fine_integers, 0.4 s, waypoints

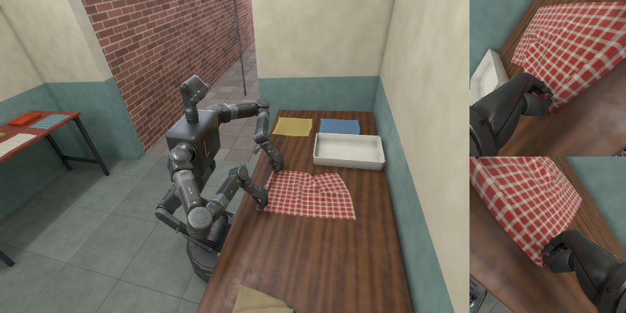R 370 -152 34, -11 -8 -99, 96 24 -13, 0, tips 17 47 122, 23 58 126, 3 53 124, -12 51 122, -27 52 109. L 398 130 36, -11 9 -99, -96 25 13, 0, tips 15 -50 120, 22 -61 126, 3 -58 125, -13 -53 122, -28 -55 109. Base. Camera 649 -1005 986, -32 75 -58, 94 30 -13
36963,-15199,3376,-19034,-24428,2097,0,1687,4704,12188,2329,5828,12590,333,5289,12401,-1241,5072,12178,-2740,5214,10928,39825,12999,3610,18887,-24541,-2143,0,1461,-5045,12006,2192,-6079,12611,347,-5827,12502,-1255,-5279,12150,-2787,-5465,10916,0,0,0

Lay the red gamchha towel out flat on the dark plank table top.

34534,-15179,3290,-19018,-24442,2096,0,1981,7260,10727,2015,3934,11764,472,4575,12100,-1243,5071,12180,-2740,5212,10929,37169,12999,3541,18893,-24533,-2146,0,1865,-7180,10785,1952,-3956,11761,435,-5060,12156,-1256,-5273,12152,-2780,-5462,10918,-17,-14,0
